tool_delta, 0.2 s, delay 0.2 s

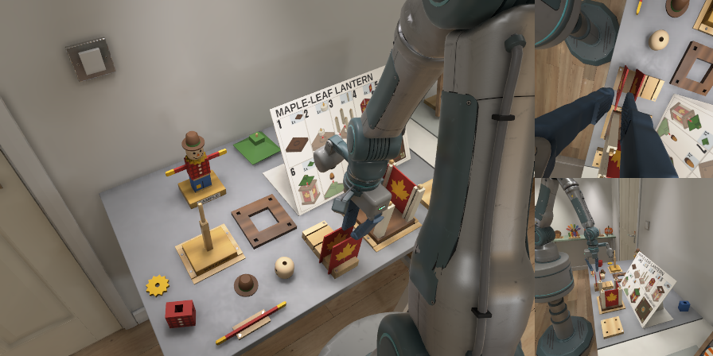R 176 687 503, 0 100 1, -52 -1 85, 17. Base. Camera 852, 0 73 68, 100 1 0

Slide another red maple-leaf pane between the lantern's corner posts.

R503499508500500502500 B500500500
